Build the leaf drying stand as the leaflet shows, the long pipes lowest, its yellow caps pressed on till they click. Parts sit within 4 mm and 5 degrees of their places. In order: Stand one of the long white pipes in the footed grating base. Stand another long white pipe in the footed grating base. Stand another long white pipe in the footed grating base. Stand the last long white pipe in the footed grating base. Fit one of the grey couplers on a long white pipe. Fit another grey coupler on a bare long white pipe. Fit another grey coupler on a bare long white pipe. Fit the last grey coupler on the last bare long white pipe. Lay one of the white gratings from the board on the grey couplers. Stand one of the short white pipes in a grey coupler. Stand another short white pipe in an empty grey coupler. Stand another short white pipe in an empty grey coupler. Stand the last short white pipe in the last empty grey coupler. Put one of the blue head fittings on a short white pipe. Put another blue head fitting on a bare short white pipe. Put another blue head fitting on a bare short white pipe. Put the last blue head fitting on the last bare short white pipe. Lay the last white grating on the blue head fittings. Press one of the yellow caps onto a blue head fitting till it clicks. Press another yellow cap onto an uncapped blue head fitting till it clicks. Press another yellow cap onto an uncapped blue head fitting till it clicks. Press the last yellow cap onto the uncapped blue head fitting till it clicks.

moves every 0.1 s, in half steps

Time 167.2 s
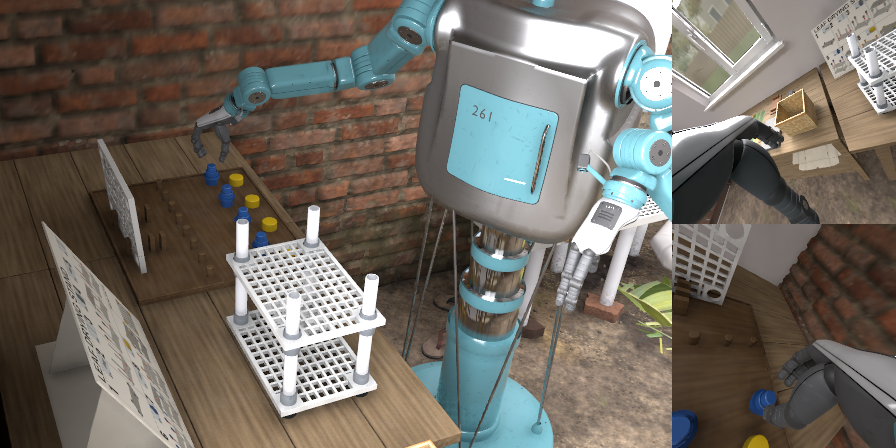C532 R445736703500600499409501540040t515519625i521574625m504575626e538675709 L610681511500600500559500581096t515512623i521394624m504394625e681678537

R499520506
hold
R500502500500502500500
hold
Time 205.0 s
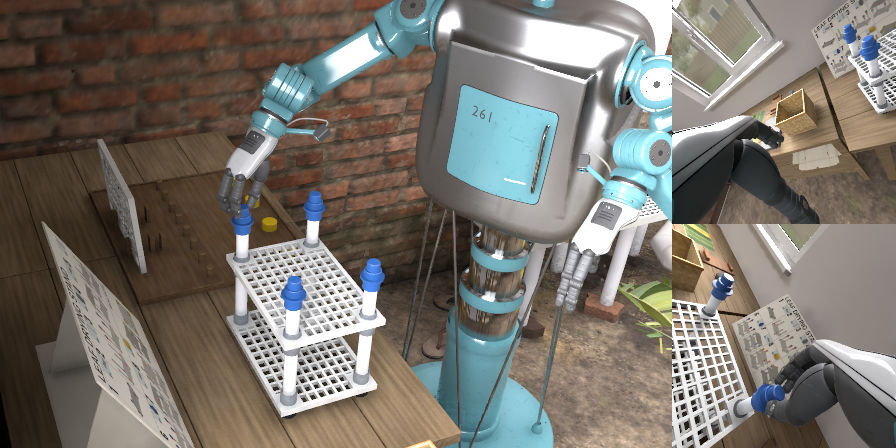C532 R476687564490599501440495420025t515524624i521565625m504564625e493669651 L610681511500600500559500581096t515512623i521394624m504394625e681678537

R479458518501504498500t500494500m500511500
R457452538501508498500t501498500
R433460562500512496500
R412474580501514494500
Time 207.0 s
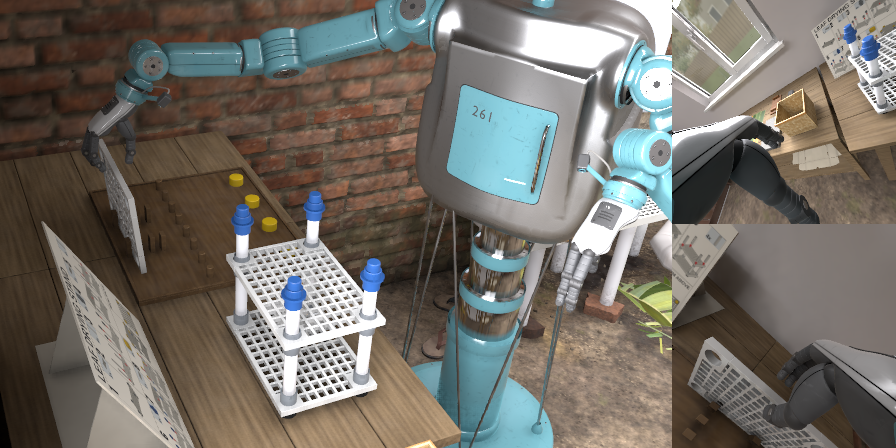C532 R404705631509600504410510457040t515519624i521574625m504574625e487656668 L610681511500600500559500581096t515512623i521394624m504394625e681678537

hold
R501500498
hold
R500508500t500506500i500495500m500496500
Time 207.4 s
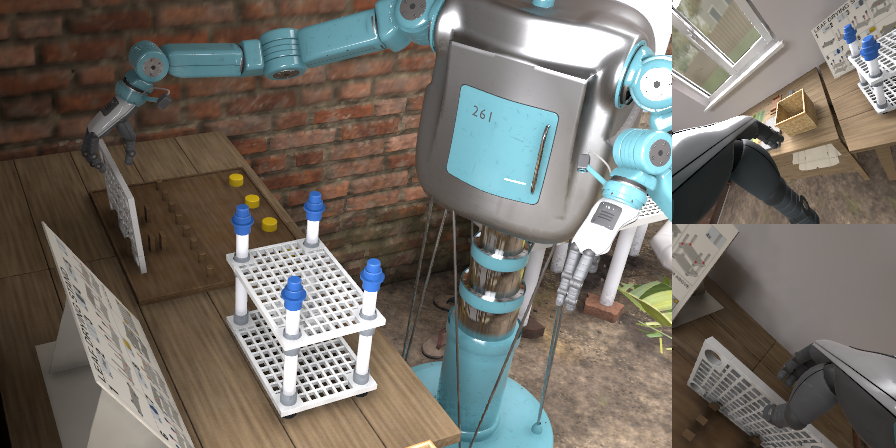C532 R404705631509600504410510457040t515519624i521574625m504574625e487656668 L610681511500600500559500581096t515512623i521394624m504394625e681678537

R502524501
R504544500t500506500i500495500m500496500
R506562501t500505500i500495500m500496500
R505574503m500496500
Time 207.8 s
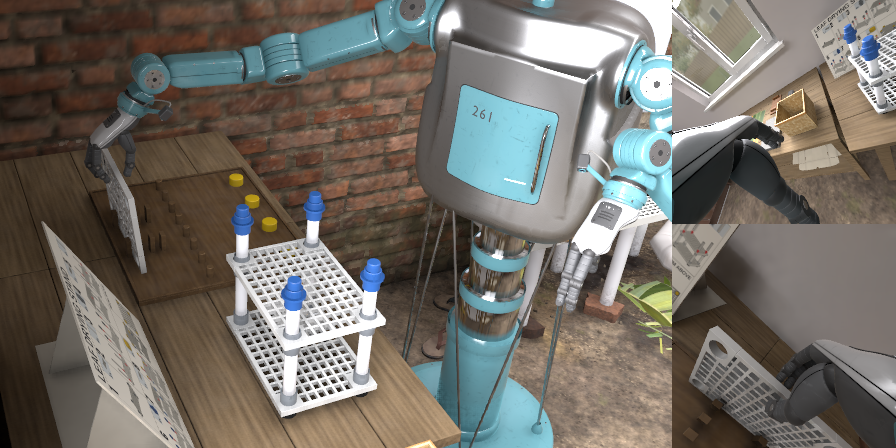C532 R405714631509600504410510457027t516526624i521568625m504569625e489659667 L610681511500600500559500581096t515512623i521394624m504394625e681678537

R505576503t499500500i500499500m500501500
R505566503t500504499i500497499m500499500
R505552503t500501500i500499500m500498500
R504532502t500502500i500498500m500499500
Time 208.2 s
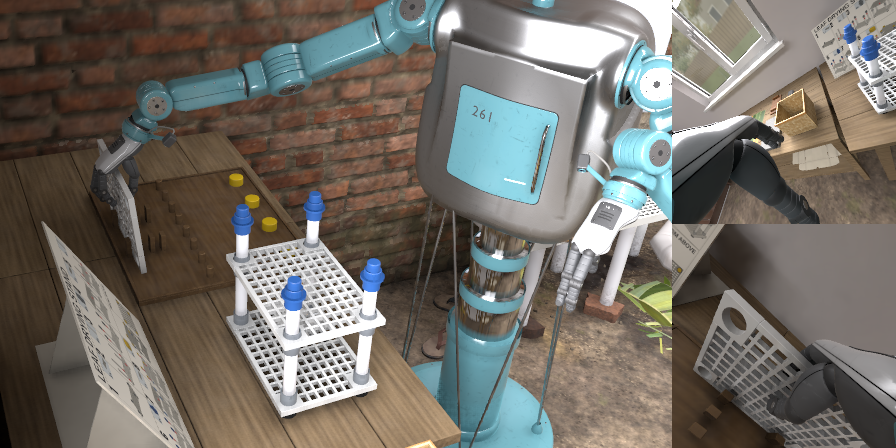C532 R406728632509600504410510457021t515530624i521565625m504567625e490662663 L610681511500600500559500581096t515512623i521394624m504394625e681678537

R502514501t500505499i500496500m500499500
Rt500499500i500501500m500499500
Ri500502500
hold
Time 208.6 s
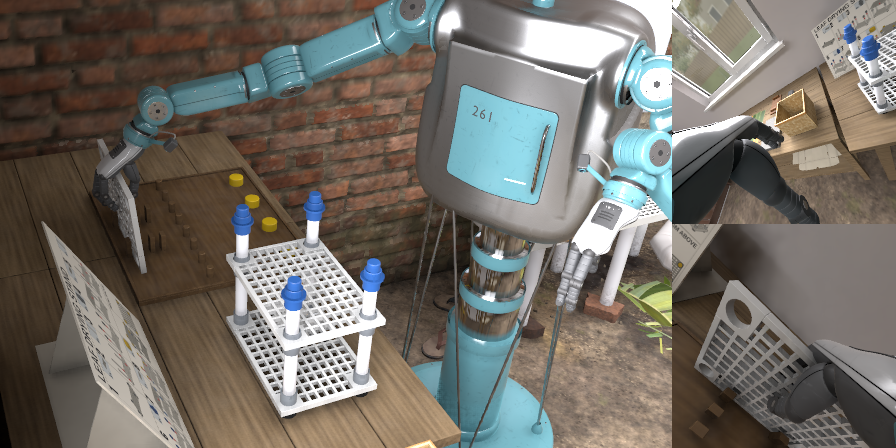C532 R406729632509600504410509457020t515530624i521564625m504566625e490663662 L610681511500600500559500581096t515512623i521394624m504394625e681678537

Rt500501500i500497500m500498500
Rt500504500i500496500m500496500
Ri500495500m500496500
Rt500504500i500495500m500496500
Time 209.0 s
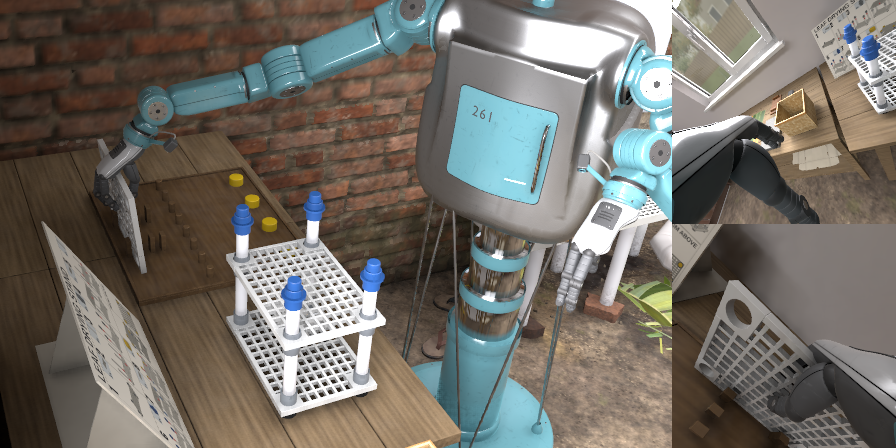C532 R407729632509600504410509457015t515532624i521561625m504563625e490663662 L610681511500600500559500581096t515512623i521394624m504394625e681678537

Rt500503500i500495500m500496500
Rt500503500i500495500m500496500
Rt500503500i500495500m500496500
Rt500504500i500495500m500495500
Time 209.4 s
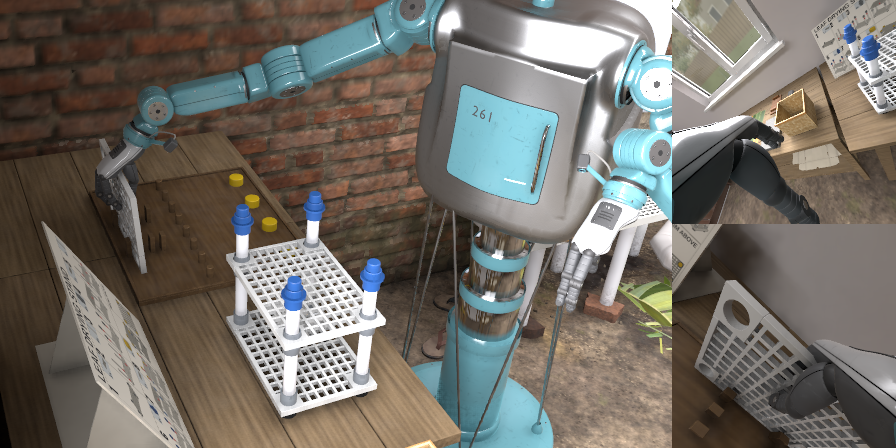C532 R407730632509600504410510457006t516535624i521555626m504558625e490663662 L610681511500600500559500581096t515512623i521394624m504394625e681678537

Rt499502500i500499500m500495500
Rt500499500m500495500
Rt500502499i500497499m501500500
Rt501507498i499494498m500500499
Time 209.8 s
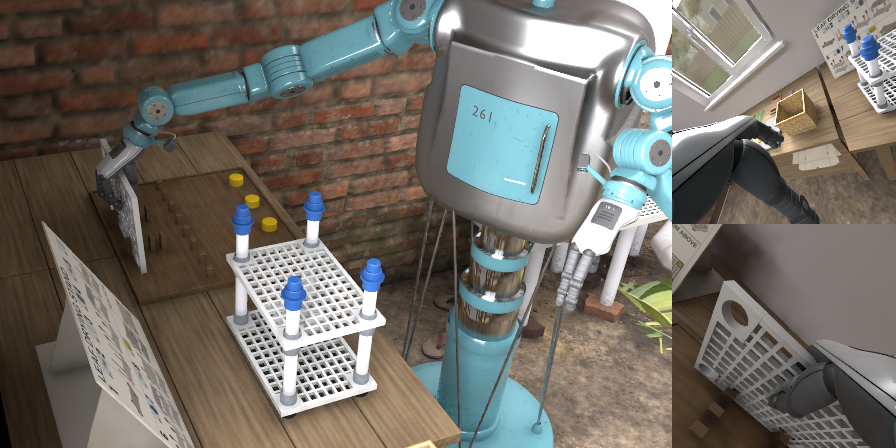C532 R407730632509600504410510457004t515535625i521554626m504554626e490663662 L610681511500600500559500581096t515512623i521394624m504394625e681678537

Rt501512497i499492498m500499499
Rt501512496i499492497m500497498
R500498500t501511497
R498486499i499491497
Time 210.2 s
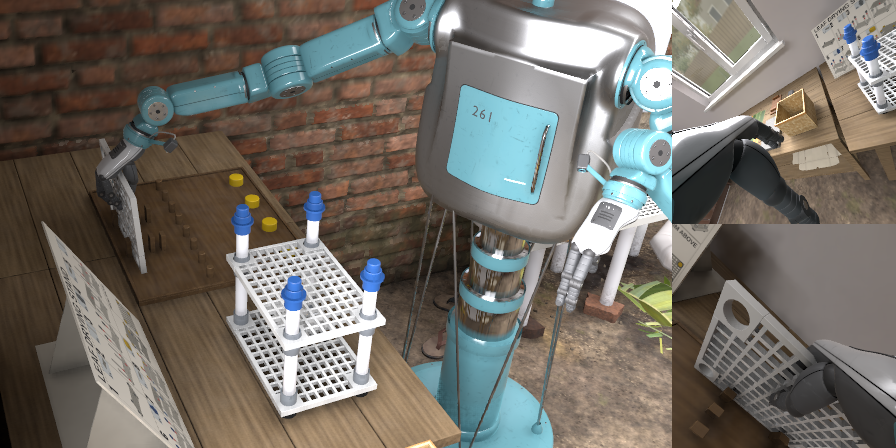C532 R406730632509600504410509457002t515537624i521553626m504554625e490663662 L610681511500600500559500581096t515512623i521394624m504394625e681678537

R498468499
R495436497
R493408496
R498400492503494504500
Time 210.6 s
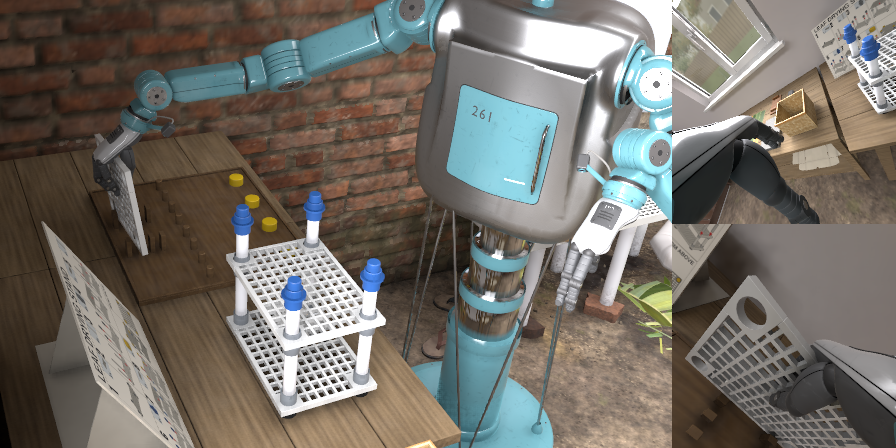C532 R406718631508600504410509457002t515537625i520553626m504554625e489660666 L610681511500600500559500581096t515512623i521394624m504394625e681678537

R508404484508484506500
R534412466517468511500
R560418446526454516500e500476543
R581432437533446520500
